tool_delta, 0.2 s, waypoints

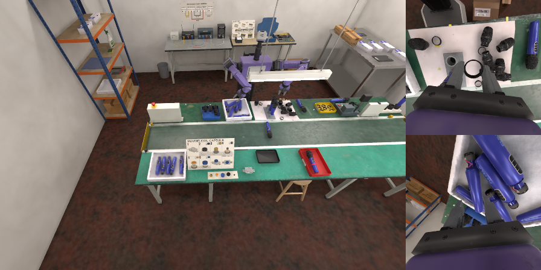R 357 1353 1650, -48 87 14, 59 43 -69, 45. L 843 1254 1612, 5 98 20, 97 0 -25, 42. Base. Camera 1481, -2 77 64, 100 2 0

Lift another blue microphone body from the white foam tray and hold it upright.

R478499548492502499500 L480443447499500505490 B500500500
